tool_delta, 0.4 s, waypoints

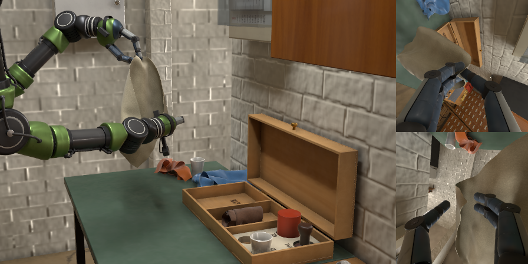R -102 335 1545, 3 17 98, -96 28 -2, 44, tips 0 -31 146, 12 30 147, -12 30 147. L -182 133 1565, 74 64 -19, 62 -77 -15, 0, tips 0 4 145, 12 -4 147, -12 -1 147. Base. Camera 586, 0 23 97, 100 0 0

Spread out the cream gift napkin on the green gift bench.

R498499501500500500489t500507500i500495500m500495500 L500500500t500476485i500521489m500521489 B500500500
